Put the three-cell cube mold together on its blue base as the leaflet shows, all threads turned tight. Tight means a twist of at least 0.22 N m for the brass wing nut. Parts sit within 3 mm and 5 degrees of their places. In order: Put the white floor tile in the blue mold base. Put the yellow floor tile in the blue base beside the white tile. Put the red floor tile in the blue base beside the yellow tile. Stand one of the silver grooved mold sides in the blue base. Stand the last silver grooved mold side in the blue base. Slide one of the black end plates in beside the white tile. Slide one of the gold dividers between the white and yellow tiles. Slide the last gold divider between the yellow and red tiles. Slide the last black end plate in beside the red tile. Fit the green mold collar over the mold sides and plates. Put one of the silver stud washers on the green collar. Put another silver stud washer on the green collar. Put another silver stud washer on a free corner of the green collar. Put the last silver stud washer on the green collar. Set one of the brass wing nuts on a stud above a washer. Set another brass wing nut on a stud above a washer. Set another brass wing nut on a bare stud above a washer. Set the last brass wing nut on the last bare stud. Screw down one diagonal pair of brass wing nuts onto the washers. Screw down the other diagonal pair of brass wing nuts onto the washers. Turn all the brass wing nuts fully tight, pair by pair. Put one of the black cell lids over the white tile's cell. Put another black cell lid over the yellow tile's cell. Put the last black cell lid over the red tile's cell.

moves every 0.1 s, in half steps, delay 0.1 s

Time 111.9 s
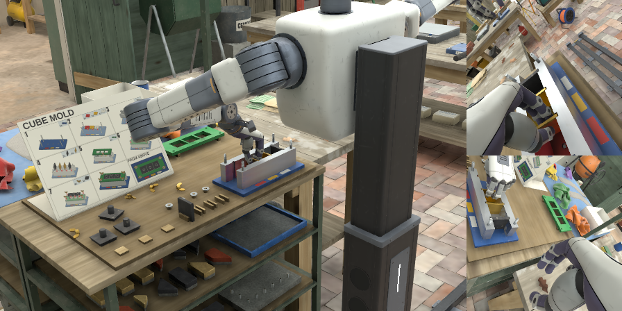C525 R562668720500600500401500510036t515521624i524572625m506573625r490540566l479539560e649575692 L501700670501600502428502431002t515463624i524446625m506446625r490458556l478458551e436632589

hold
Lt500496499i499502500m500503499
Lt499500500i500501500m500501500
Lt500502500i500498500m500498500
Lt500504500i500496500m500496500
Lt500510499i501488499m500487499r500501502l500501501
Lt500508500i500489500m500489500r500503503l501503503
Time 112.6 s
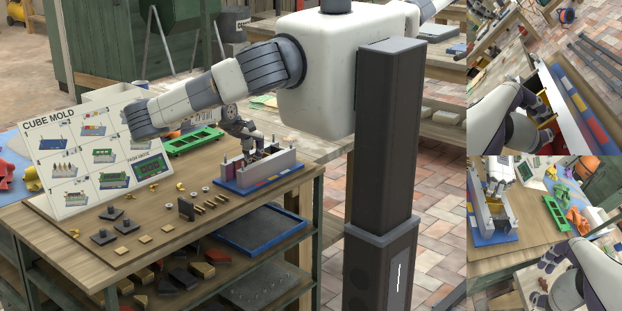C525 R563668720500600500401500510036t515521624i524572625m506573625r490540566l479539560e649575692 L501700670501600502428502431007t515466624i524444626m506444626r490458556l478458551e436632589

Lt500505500m500493500r500501506l501502505
Lr500500504
Lr500501503l500500502
Lr500500502l500500503
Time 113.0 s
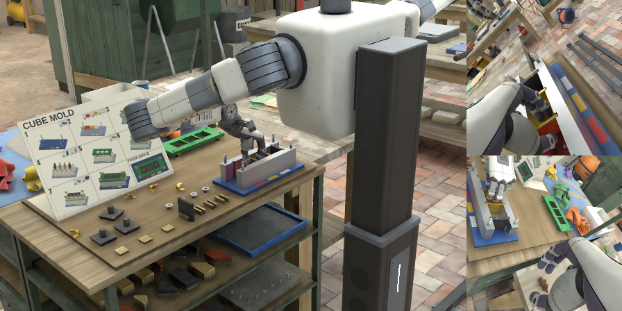C525 R562668720500600500401500510036t515522624i524572625m506573625r490540566l479539560e649576692 L501700670501600502428502431025t515473624i524434626m506434625r490460562l479461555e436632589

L500486500r500500502
L500464500r500500502l500500503
L484450480r500500502e476468481
L456454445r500500502e458460439
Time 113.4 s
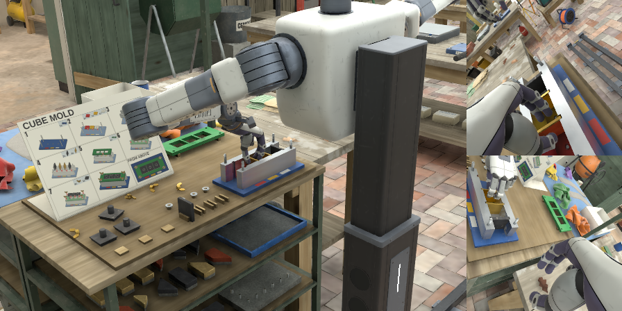C525 R562668720500600500401500510036t515522624i524572625m506573625r490540566l479539560e649575692 L501695669501600502428502431025t515473624i524433626m506434625r490460564l478461559e435631589

L427472411e453462400
L413490394e457462379
L408500387498502500500e468464370
L408504389e478462369
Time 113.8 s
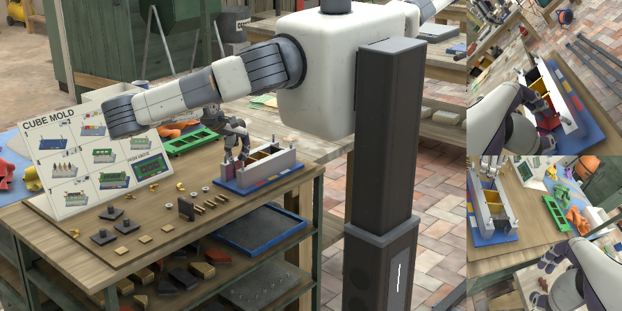C525 R562668720500600500401500510036t515521624i524572625m506573625r490540566l479539560e649576692 L487691652500600502428502431025t515473624i524433626m506434625r490460566l478461559e427623572

L409504391
L410504389
L410504389496502502500
L412506390
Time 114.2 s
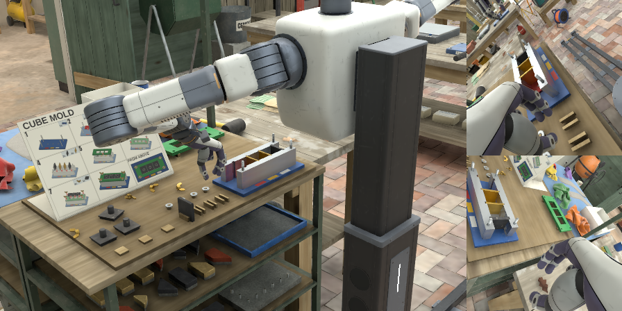C525 R563668721500600500401500510036t515521624i524572625m506573625r490540566l479539560e649576691 L469691630500600502428501431025t515473624i524433626m506434625r490460566l478461559e424616545

L420504405
L440504427
L463502456
L482502480
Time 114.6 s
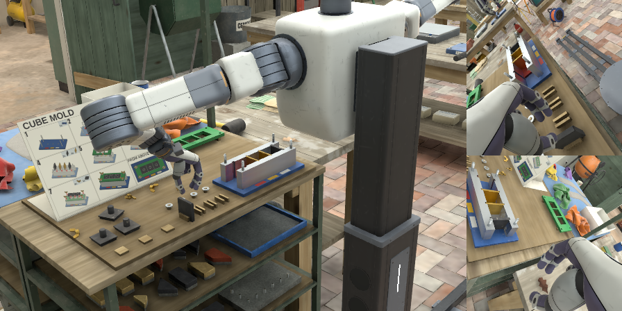C525 R562668720500600500401500510036t515521624i524572625m506573625r490540566l479539560e649576691 L454692612500600501427500432025t515473624i524433626m506434625r490460566l478461559e429609526

hold
hold
L500514502
L500528502500498500500
